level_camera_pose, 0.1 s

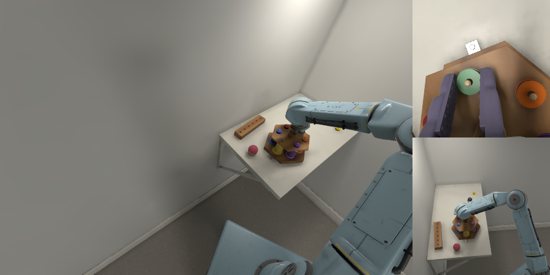R 451 547 509, 52 82 23, 40 1 -92, 23. Base. Camera 655, 0 76 65, 100 0 0
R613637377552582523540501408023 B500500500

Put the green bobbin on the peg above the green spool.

R613637377552582524540501408039
